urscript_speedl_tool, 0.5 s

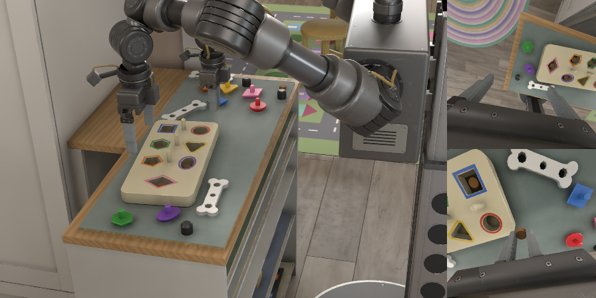R -59 936 1838, 1 100 0, 25 -1 97, 21. L -204 765 1380, 0 100 0, 22 0 98, 110. Base. Camera 1024, -2 51 86, 100 4 0

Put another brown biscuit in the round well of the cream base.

speedl(in_tool([0.038, -0.113, 0.056, 0.00, 0.00, 0.00]), a=5) # right
rq_move(216) # right
speedl(in_tool([0.000, 0.000, 0.000, 0.00, 0.00, 0.00]), a=5) # left
rq_move(0) # left
set_base([0.000, 0.000, 0.000])
